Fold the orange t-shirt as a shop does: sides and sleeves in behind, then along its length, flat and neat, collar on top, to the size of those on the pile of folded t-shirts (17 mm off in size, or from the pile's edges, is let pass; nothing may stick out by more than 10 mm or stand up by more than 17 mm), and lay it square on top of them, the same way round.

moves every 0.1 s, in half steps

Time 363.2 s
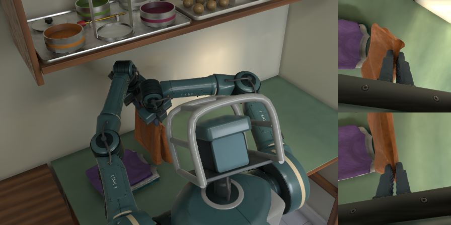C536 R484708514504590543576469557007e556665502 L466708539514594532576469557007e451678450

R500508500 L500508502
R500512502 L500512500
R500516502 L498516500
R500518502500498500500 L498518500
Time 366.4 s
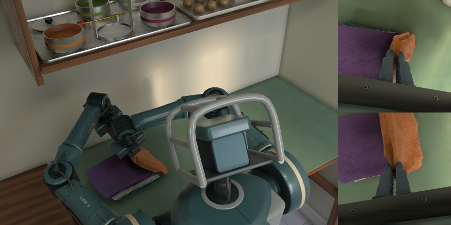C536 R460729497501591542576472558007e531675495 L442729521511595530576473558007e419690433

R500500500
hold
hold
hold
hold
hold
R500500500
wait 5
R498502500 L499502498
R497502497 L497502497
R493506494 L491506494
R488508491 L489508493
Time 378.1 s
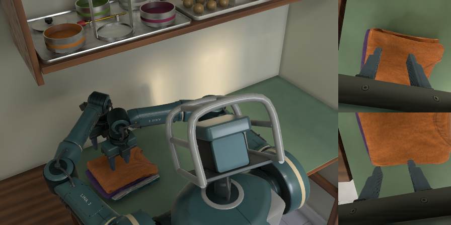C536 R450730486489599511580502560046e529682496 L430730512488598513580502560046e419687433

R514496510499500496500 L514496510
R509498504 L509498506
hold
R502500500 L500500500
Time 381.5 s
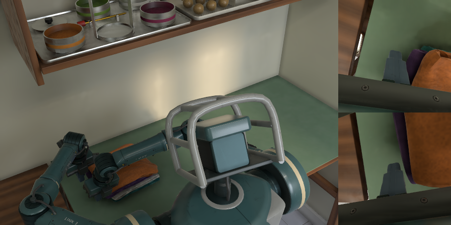C536 R428759474472594519579511560000e515697485 L408759497490598515580500560000e404702414

R507498504503500497500 L507500506500500498500
R509500506503500497500 L509500506500500498500
R511500507503500497500 L511500507501500496500
R511500507503500495500 L511500507
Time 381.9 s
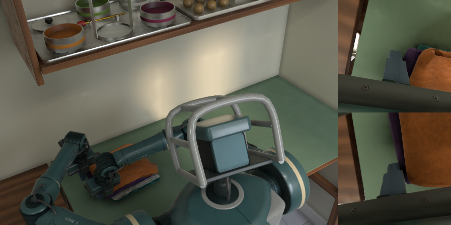C536 R430759475474594521580509560000e515696485 L410759498491598515580498560000e405702415

R511500507503500495500 L510500509502500499500
R510500509503500497500 L511500507502500499500
R510500509503500497500 L511500507503500497500
R510500509503500495500 L511500507
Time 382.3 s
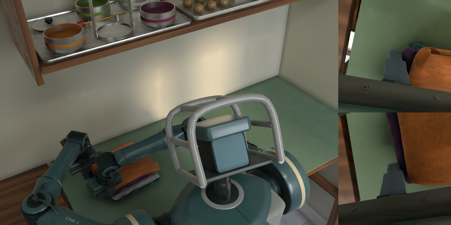C536 R432759476477594523580505560000e515695486 L412759499493598517580495560000e405702416

R508500508503500495500 L509500506
R508500508503500497500 L509500506500500498500
R509500506503500497500 L509500506503500497500
R507500504 L507500506
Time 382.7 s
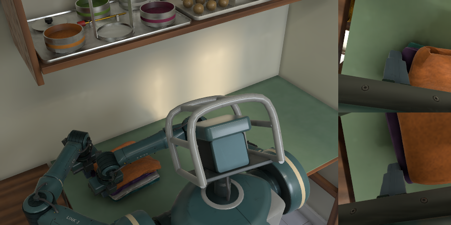C536 R434759478480595525580501560000e516695486 L414759501495598518580493560000e406703417

R504500501 L505498503
R501500502
hold
R500500500
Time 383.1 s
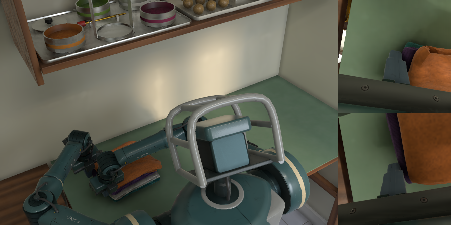C536 R434759478480595526580500560000e516695486 L414759501495598519580493560000e406703417

hold
R500500498500500498500
hold
hold
R500498502
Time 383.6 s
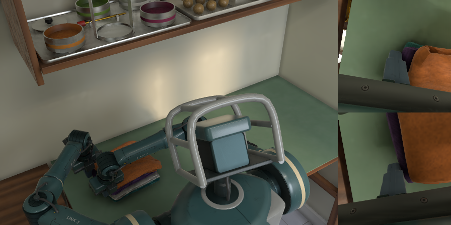C536 R434759478481595526580500560000e516695486 L414759501495598519580493560000e406703417

R498496500 L498496500
R497490497 L497492497
R497486497502500500500 L497486497
R497482497502500499500 L497482495
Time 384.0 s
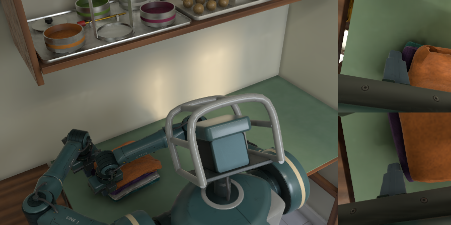C536 R434757478481595526580499560000e515694485 L414757501495598519580493560000e406702417

R497478497500500498510 L497476497500500498510
R499472498500502498507 L497472497500500498507
R500468500502500499515 L498468500500498500511
R500466500503500497500 L500464500
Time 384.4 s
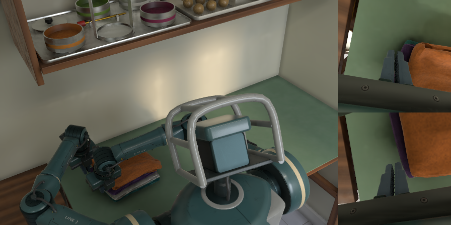C536 R433751477482594528580498560007e515691484 L413752500495598519580492560004e405700416

R502466500503500497522 L504464501500500500524
R504472501 L503472503
R509482506500500498516 L509482506500500500518
R517488513500500498500 L517490513
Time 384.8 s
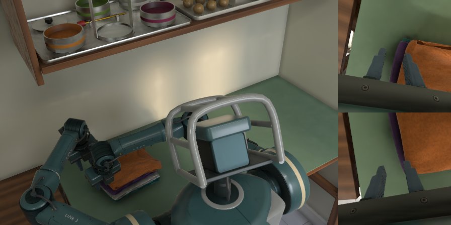C536 R434746478484594529580495560037e515687484 L414745501496598519580492560037e406697417

R527494517502500499509 L527496517500500498509e513488522
R527498517502500499500 L529498517e513494522
R523502514503500497500 L523502514e512498519
R517508508 L514512510
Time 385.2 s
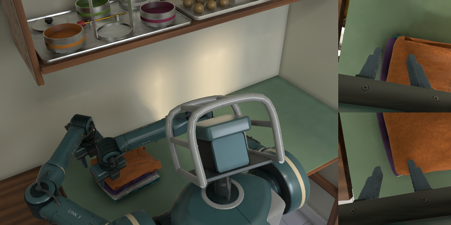C536 R439745481485594530580493560046e519686488 L420745505496598519580491560046e408696421

R511518505 L509518506
R505522503500500498500 L505520503
R501520502 L504520501
R500514500 L502516499
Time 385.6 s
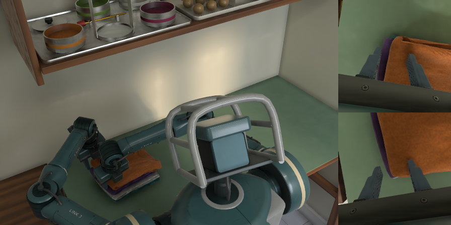C536 R441749482486594531580492560046e519687489 L421749506496598519579491560046e409698422

R500508500 L500510500
R500504500
R500502500
L500500500
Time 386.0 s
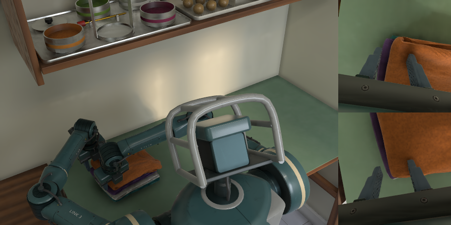C536 R441750482486594531580492560046e519688489 L421750506496598519580491560046e409698422

hold
hold
R500506502 L500506502
R499512504 L500512502
R499514506 L500516502
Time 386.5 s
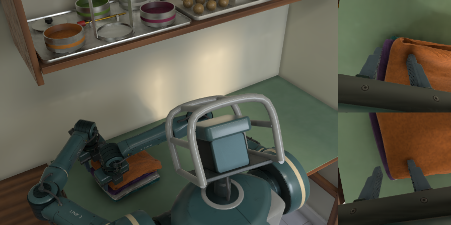C536 R441751483486594531580492560046e519689489 L421752506496598519579491560046e409699422

R497512503 L500514502
R498508501 L500510502
L500508502
R500504502
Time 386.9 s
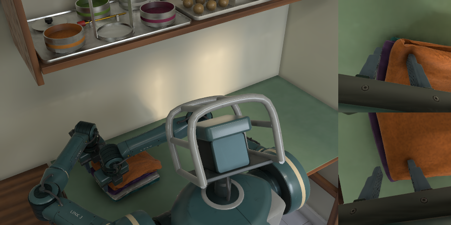C536 R441752483486594531580492560046e519690488 L421753506496598519580491560046e409700422

R500504502500500500494 L501506502500500500494
R501504502500500498500 L503504503500500498500
R503502505502500499491 L505504505500500498489
R503502505502500499500 L503506505500500498500
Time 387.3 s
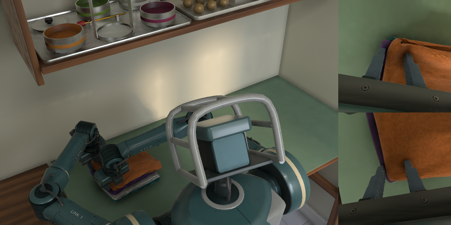C536 R441753484487594532580490560035e519689488 L422753507498598520580490560034e409700422

R503502503500500498493 L503506503500500498494
R505504505501500496500 L503504503503498497500
R505504505503500497493 L503504503503498497493
R505502503503500495500 L503506505503500495500
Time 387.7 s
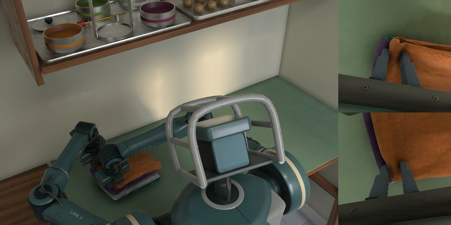C536 R442752484490593534579487559022e519689488 L423753508500598522579486560021e409701422

R505504503503500495494 L503506505503500495494
R505504505504500493500 L503504503503500495500
R505502505506500491494 L505506503504500493494
R507504506507500489500 L507504504507500489500
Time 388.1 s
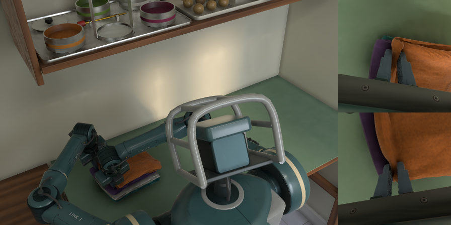C536 R443752485495593538578481559011e517688487 L424753508505597526578480559012e408702421

R507504506507500487496 L507504504507500487495
R507502506506500491500 L505504505506500491500
R505502505503500495500 L505506503503500495500
hold
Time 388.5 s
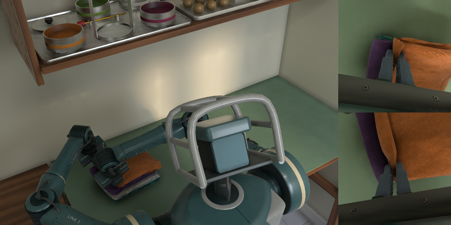C536 R444752486499591541577475558008e515688485 L424753509510595530577474558008e407703419

hold
R501504502
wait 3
R503504503
hold
R501504502
hold
hold
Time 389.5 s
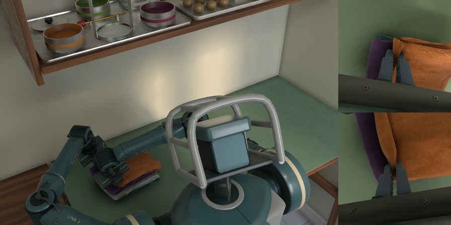C536 R444752486499591541577475558008e515688485 L424753509510595530577474558008e407703419

hold
hold
R501506502
hold
R501504502
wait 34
R501506502
hold
R501504502
hold
hold
R501502502 L503504503
R503500505500502500500 L505502503
R507494506 L509496504498502501500
R509488506500502502500 L511492507
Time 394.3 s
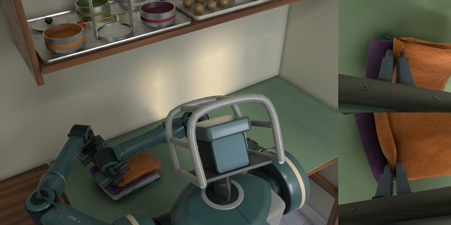C536 R445752486499591541578475557008e516688485 L425752509510595529577474558007e408703420

R511482507497502503500 L514486510497502503500
R511478507497502503500 L514480510497502503500
R510472509497502503500 L516472510497502505500
R510466509497504505500 L516468510497504505500
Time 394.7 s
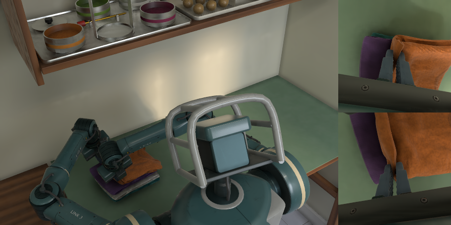C536 R447747488498592539579478557008e519685488 L428748512508596527579478557007e410700423

R511464507496504507500 L516464510496504507500
R509462504496504507500 L512462509496504507500
R505462503497504505500 L507462506496504507500
R502462500495504505500 L503462503497504505500
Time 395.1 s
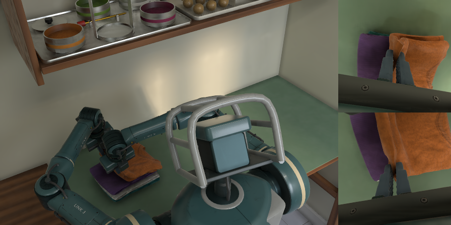C536 R449739489494593537582483555008e523681491 L430740513503597524582484555007e413695428

R498462500495504505500 L502462500497504505500
R498462500497504505500 L500460500496504507500
R497462497496504507500 L498460500494504507500
R495460497496504507500 L498460500494504507500
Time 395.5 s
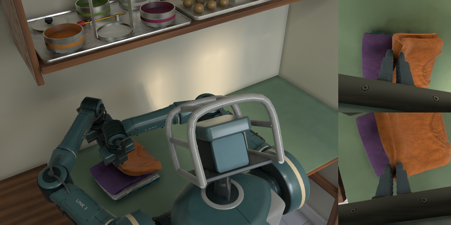C536 R448731489491594534584489553008e525678491 L430732514500598520584489553007e416690430

R493460496496504507500 L497460497496504507500
R491462494497504505500 L495460497496504507500
R489462493497504505500 L493462494496504507500
R488466491497504505500 L491464494496504507500
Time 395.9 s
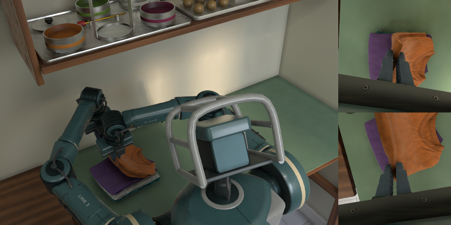C536 R446723488488594531586494551008e525674490 L429723513496598517586495551007e418685431

R488470491497504505500 L491468496497504505500
R490474491497502505500 L491472496497502503500
R491480494497502503500 L493478496497502503500
R491484496497502503500 L493482496
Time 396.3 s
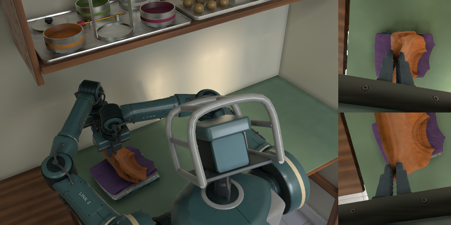C536 R444717486485595529587498549008e525672488 L428717512493599515587499549007e419681432

R493490496 L495488497500500502500
R496492499 L495492497500500502500
hold
hold
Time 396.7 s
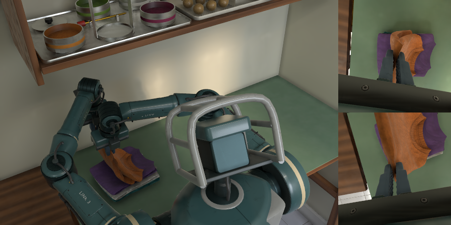C536 R443715486485595528587499549008e524672488 L427715511492599515587500549007e420680432

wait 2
B500499500
B500496500
B501491500
B501487500
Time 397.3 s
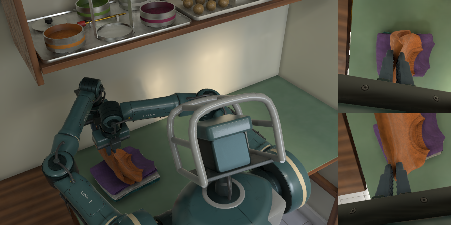C536 R444715486485595529587499549008e525672489 L428715512492599515587500549007e421680433

R500500500 B501483500
B502480500
B502476500
B503473500
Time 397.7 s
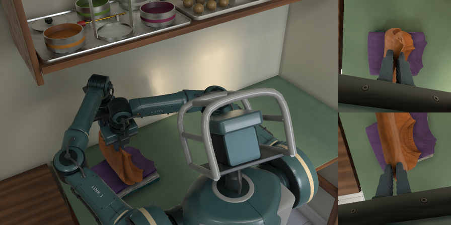C536 R451715491485595528587499549008e532672493 L435716517492599515587500549007e428680437

R502500500 B503470500
B503467500
B503465500
B503464499
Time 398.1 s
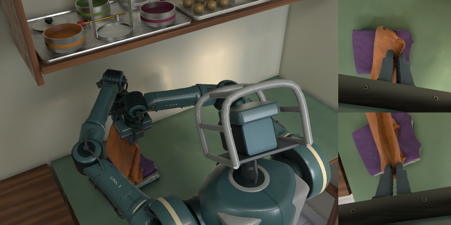C536 R463715499485595528587499549008e544672501 L447716525492599515587500549007e439680445

B503463499
B503461500
B503460500
B503461500
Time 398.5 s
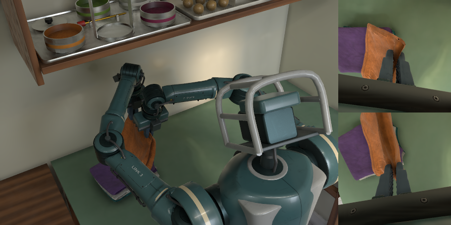C536 R477715508485595528587499549008e558672510 L460715534492599515587500549007e453680454

B504462500
B504463500
B503464500
B503466500
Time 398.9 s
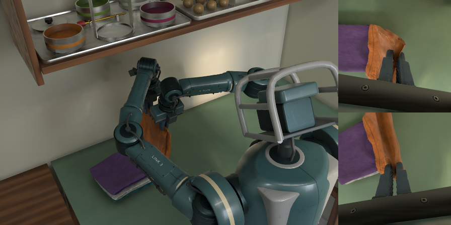C536 R490715517485595528587499549008e571672519 L474716543492599515587500549007e466680463

B503468500
B503471500
B502474500
B502478500
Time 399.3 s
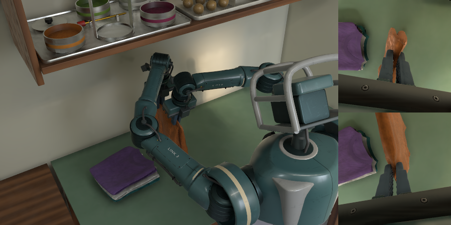C536 R501715524485595528587500549008e581672526 L484716550492599515587500549007e477680470

B501481500
B501485500
B501489500
B501493500
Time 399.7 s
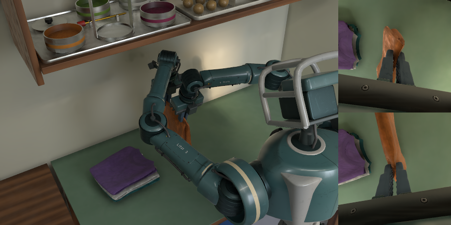C536 R506715528485595528587500549008e587672530 L490715554492599515587500549007e482680474

hold
hold
hold
hold
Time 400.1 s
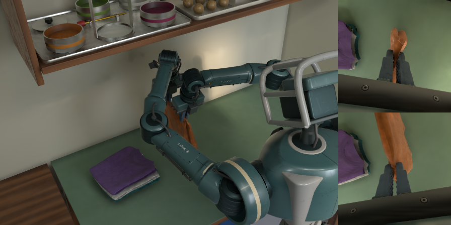C536 R507715528485595528587499549008e588672530 L490715554492599515587500549007e483680475

hold
hold
hold
hold
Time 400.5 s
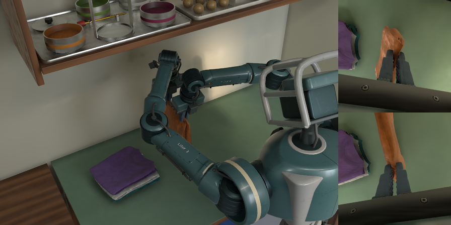C536 R507715528485595528587499549008e588672530 L490716554492599515587500549007e483680475

hold
hold
hold
hold
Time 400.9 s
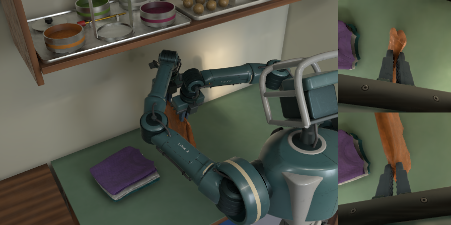C536 R507715528485595528587499549008e588672530 L490716554492599515587500549007e483680475

hold
hold
hold
hold
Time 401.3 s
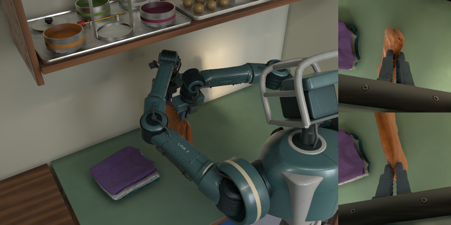C536 R507715528485595528587499549008e588672530 L490716554492599515587500549007e483680475

hold
hold
R498500500 L498500500
R495498497 L495498497
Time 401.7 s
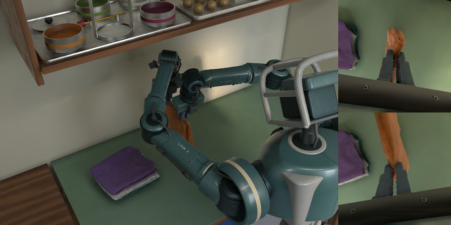C536 R507715528485595528587499549008e587672530 L490716554492599515587500549007e483680475

R489496493 L487496493
R484496490 L484494490
R479496486500500502500 L480494489500500502500
R477496486 L479494486
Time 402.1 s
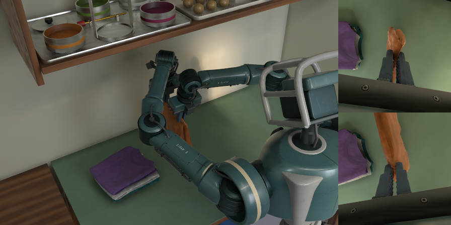C536 R504715526485595528587500549008e585672528 L487715552492599515587500549007e481680473

R475496485 L475496485
R473498485500500502500 L475498485500500502500
R477504486 L476506488
R482512489501500502500 L482514489501500502500
